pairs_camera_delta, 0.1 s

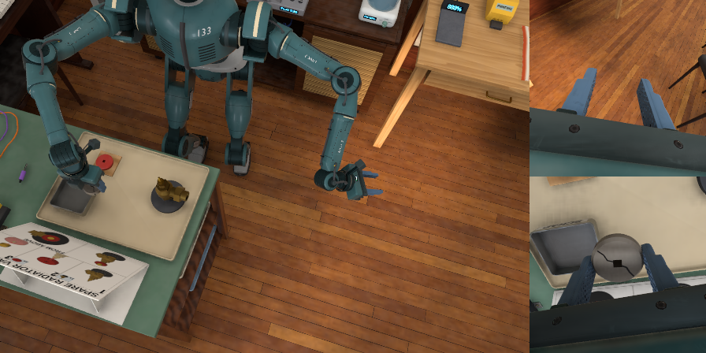R -528 28 1265, -4 41 91, 97 23 -6, 56. L 374 24 1385, 87 7 48, 14 91 -40, 50. Base. Camera 2121, 3 -40 -91

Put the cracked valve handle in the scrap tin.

R: position x=-46 y=+14 z=+25 rotation rx=+0.0 ry=+0.4 rz=+0.9 grip=-10 | L: position x=+0 y=+0 z=+0 | base forward=+0 left=+0 turn_left=+0.0
